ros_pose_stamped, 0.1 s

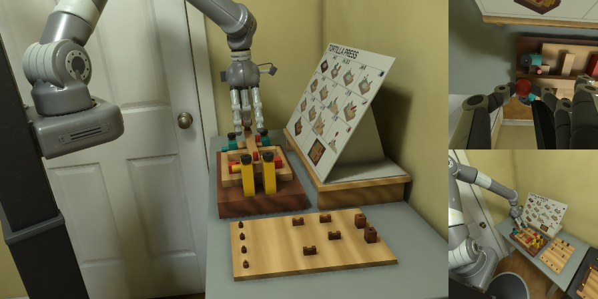R 524 -109 153, -2 0 -100, -56 -83 1, 25, tips 0 -25 175, 30 108 170, 0 22 177, -30 94 176. Base. Camera -100 -926 461, 51 78 -36, 81 -58 -11
pose: {position: {x: 0.5238, y: -0.1086, z: 0.1531}, orientation: {x: 0.957, y: -0.291, z: -0.007, w: 0.002}}
gripper: {position: 0.0246}
thumb: {thumb_x: 0.0000, thumb_y: -0.0255, thumb_z: 0.1746}
index: {index_x: 0.0303, index_y: 0.1083, index_z: 0.1702}
middle: {middle_x: 0.0000, middle_y: 0.0224, middle_z: 0.1769}
ring: {ring_x: -0.0303, ring_y: 0.0942, ring_z: 0.1762}
base: {forward: 0.0000, left: 0.0000, turn_left: 0.000}

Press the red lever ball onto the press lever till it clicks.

pose: {position: {x: 0.5233, y: -0.1088, z: 0.1519}, orientation: {x: 0.956, y: -0.292, z: -0.007, w: 0.001}}
gripper: {position: 0.0161}
thumb: {thumb_x: 0.0000, thumb_y: -0.0266, thumb_z: 0.1746}
index: {index_x: 0.0303, index_y: 0.1089, index_z: 0.1694}
middle: {middle_x: 0.0000, middle_y: 0.0235, middle_z: 0.1769}
ring: {ring_x: -0.0303, ring_y: 0.0943, ring_z: 0.1761}
base: {forward: 0.0001, left: 0.0000, turn_left: 0.000}
